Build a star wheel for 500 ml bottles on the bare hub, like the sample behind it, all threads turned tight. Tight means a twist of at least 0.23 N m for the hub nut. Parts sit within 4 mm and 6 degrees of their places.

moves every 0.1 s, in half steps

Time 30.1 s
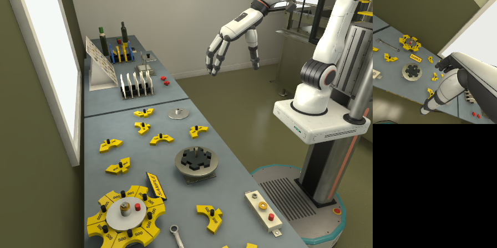C533 R539581464500600500403501475136t521485675i530648677m506649678r482650673l460647646e659523529

R500500502t505500500i500499500m500498500r500498500l500499501
Rt508503500i501503499m500487501r500488502l498491505
Rt506517504i501487504m499487502r498487503l496489506
Rt501531505i502487504m498489502r495486502l497489505
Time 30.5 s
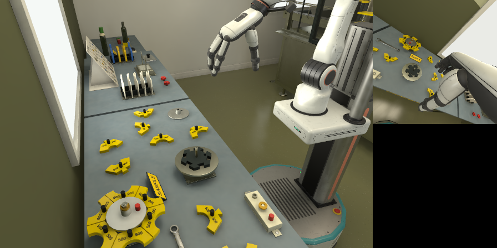C533 R539581464501600500403501475125t528494678i531643679m505637679r481638675l457638651e659523529

Rt500530504i502487504m499487500r495486502l497488505
Rt501529502i501487503m501487500r496486501l497488504
Rt502521499i500487502m502487499r499487500l498488504
Rt502515499i499487502m502487499r501487500l498488503
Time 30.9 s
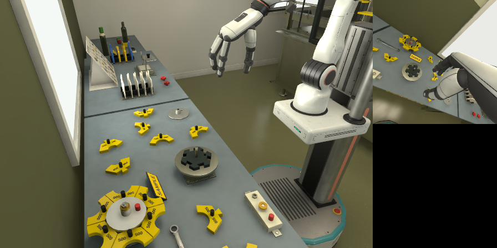C533 R539581464501600500403501475073t529529680i532625683m506622679r477621676l454623656e659523529

Ri499487501m501487498r502487499l499488503
Rt501507499i499489501m500487498r502487499l499488502
Rt500506498i499493500m500488497r501487498l500488502
Rt500506498i500496500m500488497r501488498l501488501
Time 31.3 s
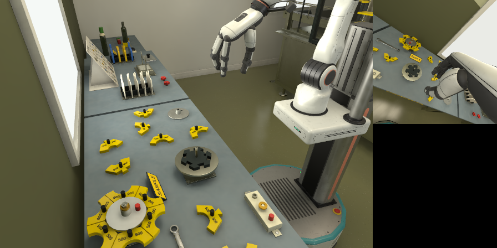C533 R539581464501600500403501475049t530538678i531613684m506605676r479604674l453607659e659523529

Rt500504499i500499500m500488497r501488497l503489501
Rt501503499i500497500m500488496r502488497l504489500
Rm500488496r502488497l504490500
R500498502i500498499m500489495r502488496l504490499
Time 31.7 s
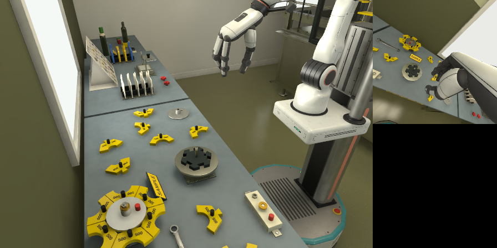C533 R539581464501600500403501475036t531542677i531610683m506590671r481589671l457593660e659523529

Ri500499500m500489495r502489496l504490499
Ri500497499m500489494r502489495l504490498
Ri500495499m501490494r501489495l504490498
Ri500497499m501490493r501489494l504490497
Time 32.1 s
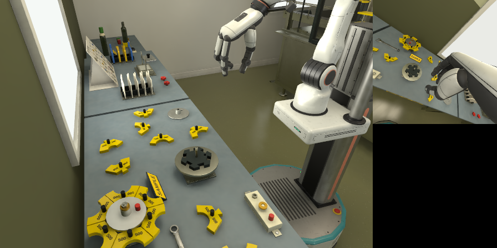C533 R539581464501600500403501475027t531542677i531605682m507576664r483574664l462580657e659523529

Ri499495499m500490493r501490494l504490497
R498498504i499494499m500491493r502490494l504490497
R491500513498504500500m500491493r502490493l504490496
R479504526496508498500i500496499m500491492r501491493l504491496
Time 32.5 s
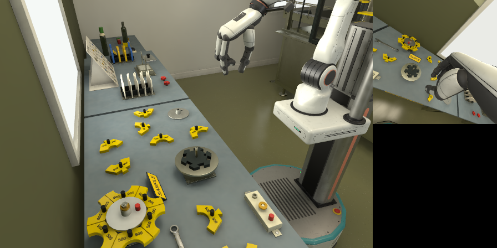C533 R538581466501600499403500477018t531542677i530599681m507564655r485561656l468567653e659523529

R460508544492516499500i500497499m500492492r501491493l504491495
R442510560488524499500i500497499m500492492r501491492l504491495
R435512571484528500500i500497499m500493492r501492492l504491495
R435512571482532500500i500497498m500493491r501492492l505492494
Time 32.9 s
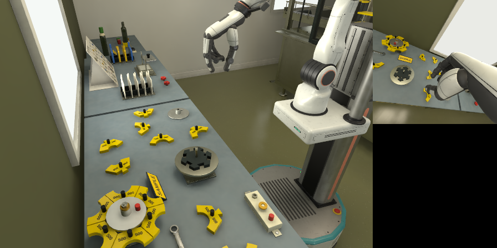C533 R525583479501599489400501495011t531542677i530595680m507554644r486550646l470556647e656522525

R439512569484534502500i500497498m500493491r501492492l505492494
R443512566484534502500i500497499m501494491r501493491l506494495
R446510562484534504500m501494491r501493491l505495495
R446510560485534506500i500499500m500495491r501494491l504497496
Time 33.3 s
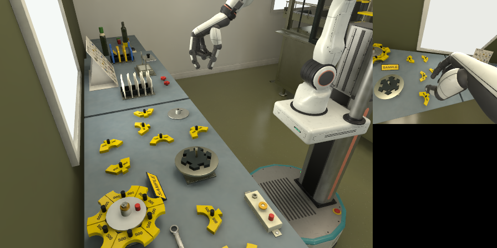C533 R512586492496597476402501520005t531542677i530592678m508546632r487542636l472547641e651521522

R450510558485534508500m500495491r501494491
R452510557485534508500m500495491r501494491l504499497
R453510555485534508500m500496491r501495491l504499497
R453512553485534510500m500497492r500495491l504499497
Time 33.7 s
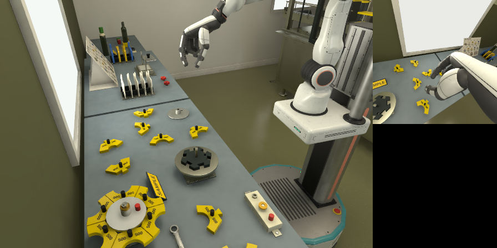C533 R500588503485593466410501544003t531542677i530592678m508540620r489536625l473544636e646521521

R453510553487534511500m500499494r500496492l504499497
R455510553487534511500m500500495r500498493l504500497
R457510551487534511500m500501496r500499494l504500497
R455512551487534513500m500501496r500500495l504500497
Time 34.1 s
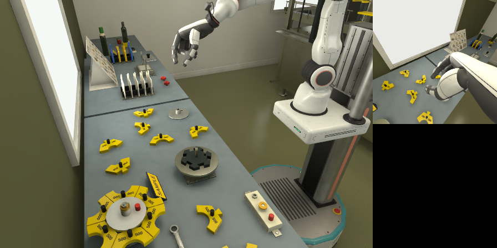C533 R489590515469587462424501565003t531542677i530592678m508540614r489534618l474542632e640521521

R453512551490534515500m500501496r500500495l504500497
R453512551489534513500m500501496r500500495l504500497
R451510553490534515500m500502497r500500495l504500497
R449512556492534517500m500502497r500500495l504500497
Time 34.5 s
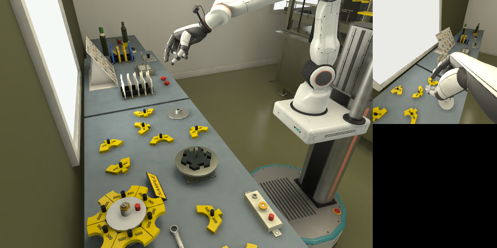C533 R477593527451580464442501582003t531542677i530592678m508542609r489534613l474540628e633522522

R446514556492536517500m500502497r500500496l504500497
R442512558494536517500m500502497r500501496l504500497
R438512561496534517500m500502497r500501496l504500497
R440512559496530517500m500502497r499501496l504500497
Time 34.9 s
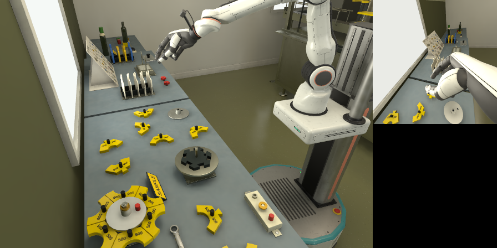C533 R463596540435572475464501593005t531542677i530592678m508545605r489536608l475539624e621524522

R447510554495526515500m500502497r499501496l504500497
R458506543499518510500m500502497r499501496l504500497
R471502529501510506500m500502497r500501496l504500497
R484500516m500502497r500501496l503500497
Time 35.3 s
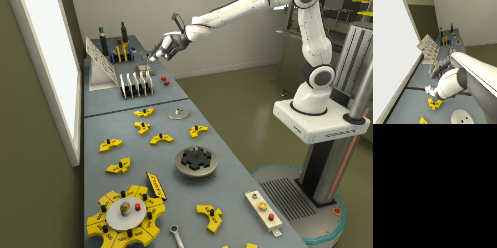C533 R454598549429567481474501597006t531542677i530592678m508547601r488537603l475539621e611528524

R494496505m500502497r500501497l503500497
Rm500502497r499502497l503500497
R502498498m500502497r499502497l504501497
Rm500502497r499502497l504501497
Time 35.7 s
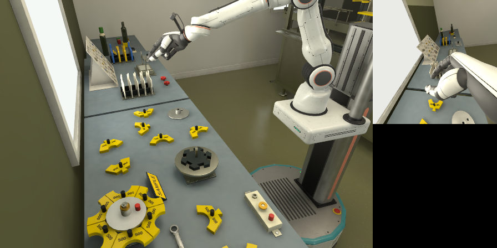C533 R453598550428567481475500597007t531542677i530592678m508550597r488539599l475538617e610528524

Rm500502497r500502497l504500496
Rm500503497r500502497l503500496
R504496500r499502497l503500496
Rm500503498r499502497l503500496
Rm500503498r499502497l503501496
Rm500503498r500502497
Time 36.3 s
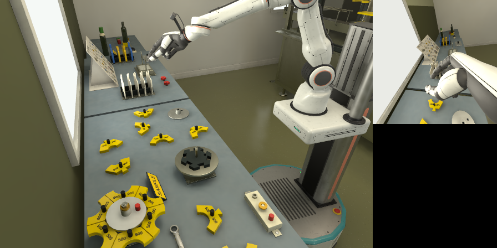C533 R453598549428567481475500597010t531542677i530592678m508556592r487544592l475538610e610528524

Rm500502498r500502497l503501496
Rr499502497l503501496
R504500500r499502498l503501496
R504508500r499502498l503501496e500510500
R502516500r499503498l503501496e500520500
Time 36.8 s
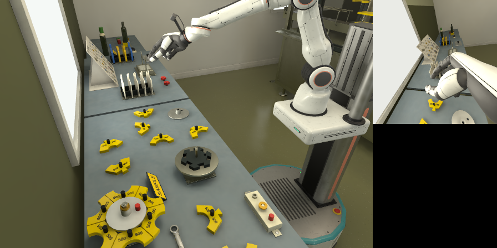C533 R454599549428567481475500597011t531542677i530592678m508557591r487547588l475539605e610529524

R502526500r499503498l502501496e500530500
R502532500r499503498l502501496e500536500
R502542500r500503498l502501496e500540500
R502550500r500503498l502501496e498542500
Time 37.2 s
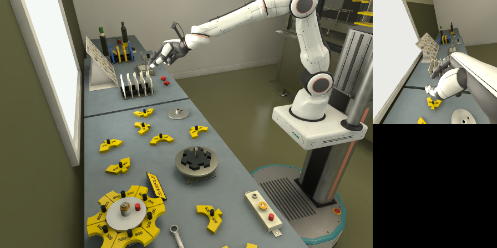C533 R453608549428567481475500597011t531542677i530592678m508557591r487551585l475540601e610537524

R502548500r500503498l502501496e498542500
R502540500l502501496e500540500
R504536500r499501499l502501496e502540500
R504538500l502501496e502540500
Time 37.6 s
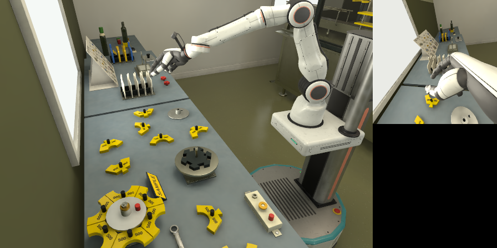C533 R453618549428567481475500597011t531542677i530592678m508557591r486553583l474541597e610546524

R502538500l502501496e500540500
R502538500l502501496e500540500
R502534500e502540500
R504538502l501501497e500540500
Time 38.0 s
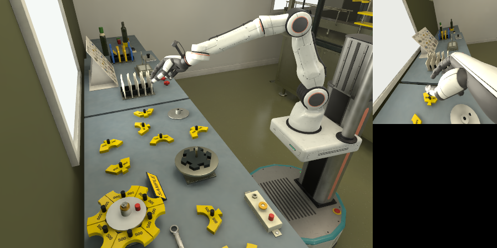C533 R453627549428567481475500597011t531542677i530592678m508557591r486553583l474542593e610555524

R502538502l501502497e500540500
R502536500l501502497e500540500
R502536500l501502497e500540500
R502536500l501502497e500540500
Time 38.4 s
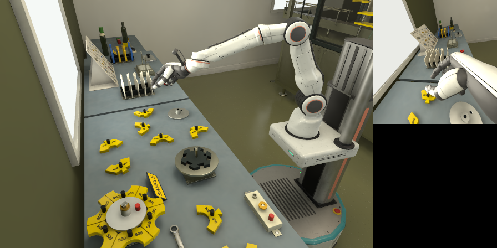C533 R453635549428567481475500597011t531542677i530592678m508557591r486553583l473544590e610564524

R502538500l501502497e500540500
R502538500l501502497e500540500
R504538500l501502497e500540500
R504538500l501502497e500540500
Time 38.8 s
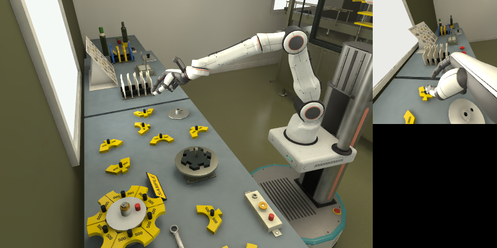C533 R454645549428567481475500597011t531542677i530592678m508557591r486553583l472546586e610572524

R502538500l501502497e500540500
R502536500l501502497e500540500
R502538502l501502497e500542500
R502538502l501502497e500542500
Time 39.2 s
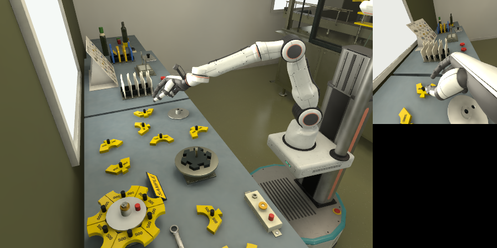C533 R453653549428567481475500597011t531542677i530592678m508557591r486553583l471548583e610581524

R502536500l501502497e500542500
R502532500l501502497e502540500
R502522500l500502498e504534500
R502512500l500502498e502520500
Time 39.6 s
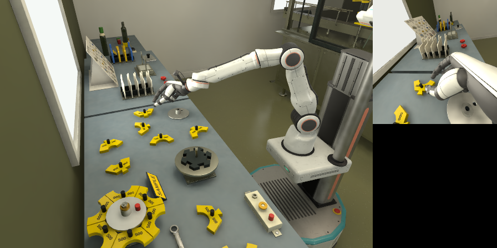C533 R453660549428567481475500597011t531542677i530592678m508557591r486553583l471550580e610590524

Rl500502498
Rl500502498
Rl500502498
hold
hold
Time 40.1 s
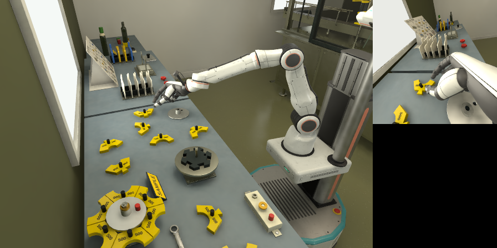C533 R453660549428567481475500597011t531542677i530592678m508557591r486553583l470553577e610591524

R492502497
R477508494
R459516490
R448520487500502502500
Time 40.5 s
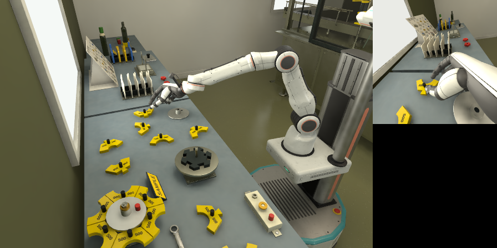C533 R447663548428567481475500597011t531542677i530592678m508557591r486553583l470553577e605593524

R452524487
R463524490
R477520494
R490516497
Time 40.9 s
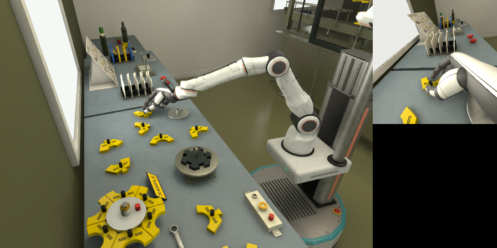C533 R439668546428567482476500597011t531542677i530592678m508557591r486553583l470553577e596598523

R498506498
hold
hold
hold
Rt499510501i501491499
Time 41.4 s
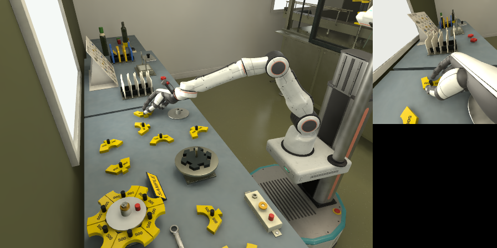C533 R439669545428567482476500597011t531542677i530591678m508557591r486553583l470553577e596599523

Ri501488497
Rt499511500i500488496
Ri499488496
Rt500508498i499488495
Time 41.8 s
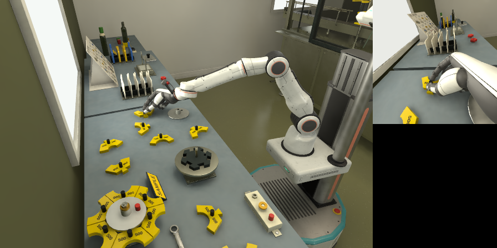C533 R439669545428567482476500597000t530550678i530581676m508557591r486553583l470553577e596599523

Rt500513496
Rt500515496
Rt502517495
Rt503519494
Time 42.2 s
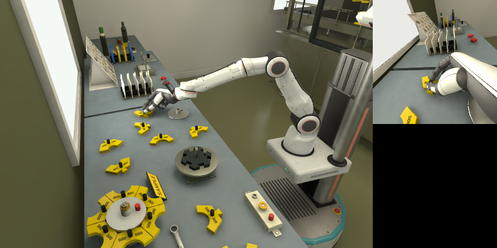C533 R439669545428567482476500597000t530551678i531581676m508557591r486553583l470553577e596599523

Rt503519494
hold
hold
R504486498
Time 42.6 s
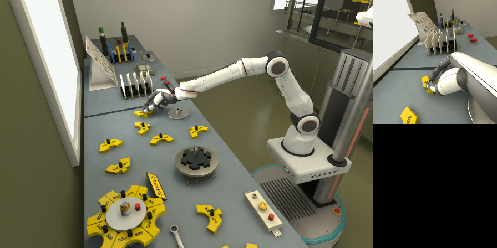C533 R439669545428567482476500597000t531553678i531582676m508557591r486553583l470553577e596599523

R509472491
R525462467
R542464441
R552468424500498500500
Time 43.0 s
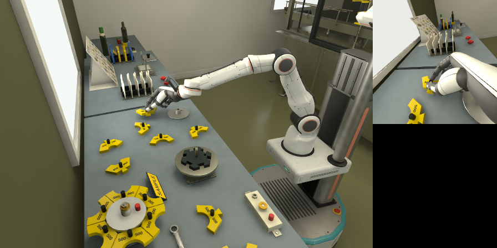C533 R445662536427566482475500597000t531553678i531582676m508557591r486553583l470553577e602595521

R558474416
R561480411500498498500
R563482409
R561484411
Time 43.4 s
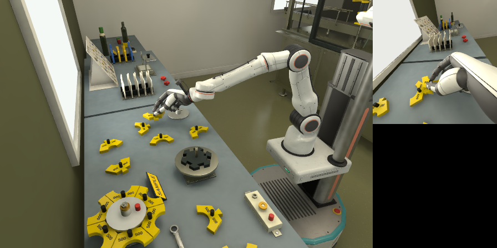C533 R459657517428567482475500597000t531553678i531582676m508557591r486553583l470553577e613590516

R563484409498496498500
R563484409
R563482409
R561482411
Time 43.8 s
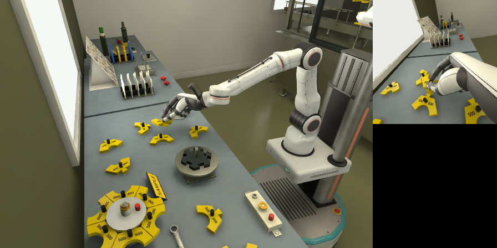C533 R472654497428567481474500597000t531553678i531582676m508557591r486553583l470553577e623587514

R561484411500496498500
R563484411
R563482409498496498500
R561482411
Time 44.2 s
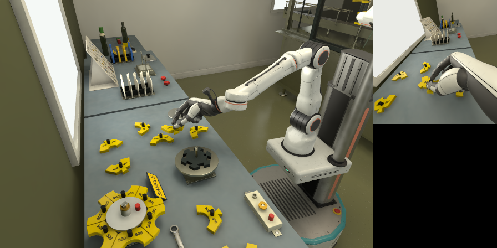C533 R486650478428567479472500596000t531553678i531582676m508557591r486553583l470553577e629585512

R561484411
R561486411
R558488418
R549494429498496498500
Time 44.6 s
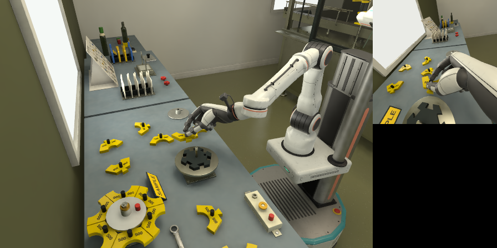C533 R498647461429567479472500596000t531553678i531582676m508557591r486553583l470553577e632585510

R538500444
R523508467
R510510485500498500500
R504508496
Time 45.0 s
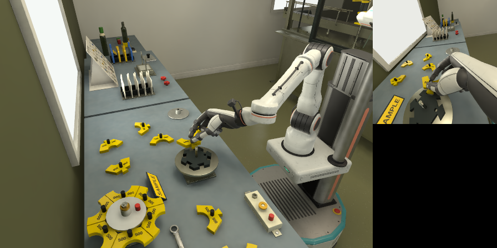C533 R503649452429567478471501596000t531553678i531582676m508557591r486553583l470553577e632586508

hold
hold
hold
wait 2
R500498504
